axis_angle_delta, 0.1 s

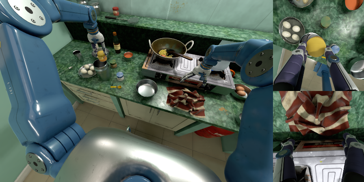R 659 -225 942, 0 0 -100, 0 100 0, 126, tips 0 -75 146, 12 74 147, -12 74 147. L 634 455 1058, 13 9 -99, 34 -94 -4, 48, tips 0 26 157, 12 -41 157, -12 -38 158. Camera 145 23 1465, 51 18 -84, 32 -95 -1

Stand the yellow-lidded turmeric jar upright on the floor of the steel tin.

right position: 0.1 0.0 0.0; rotation: 0.00 -1.00 0.01 0.1
left position: -1.8 2.0 0.0; rotation: 0.63 0.68 0.38 0.5; gripper: 3.4; thumb: 0.0 -8.2 -4.5; index: 0.0 6.6 -1.8; middle: 0.0 6.4 -1.8
